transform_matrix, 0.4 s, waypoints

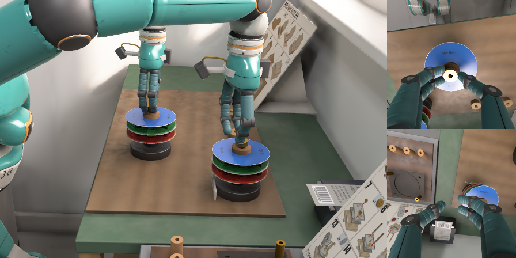R 609 -94 197, 0 0 -100, -29 96 0, 23, tips 0 -20 146, 12 20 146, -12 19 146. L 416 159 135, 0 -1 -100, 7 100 -1, 23, tips 0 20 146, 12 -21 147, -12 -20 147. Base. Camera 571 -882 567, -5 90 -43, 100 7 5
right matrix: -0.956 -0.293 0.001 0.609 -0.293 0.956 -0.002 -0.094 -0.001 -0.002 -1.000 0.197; gripper: 0.023; thumb: 0.000 -0.020 0.146; index: 0.012 0.020 0.146; middle: -0.012 0.019 0.146
left matrix: -0.998 0.069 -0.005 0.416 0.069 0.998 -0.012 0.159 0.004 -0.013 -1.000 0.135; gripper: 0.023; thumb: 0.000 0.020 0.146; index: 0.012 -0.021 0.147; middle: -0.012 -0.020 0.147
base: 0.000 0.000 0.000

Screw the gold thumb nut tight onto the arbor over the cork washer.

right matrix: -0.960 -0.281 0.007 0.608 -0.281 0.960 0.006 -0.095 -0.009 0.004 -1.000 0.198; gripper: 0.022; index: 0.012 0.020 0.147
left matrix: -0.995 0.100 -0.005 0.416 0.100 0.995 -0.012 0.159 0.004 -0.013 -1.000 0.135; gripper: 0.005; thumb: 0.000 0.015 0.145; index: 0.012 -0.016 0.146; middle: -0.012 -0.016 0.146
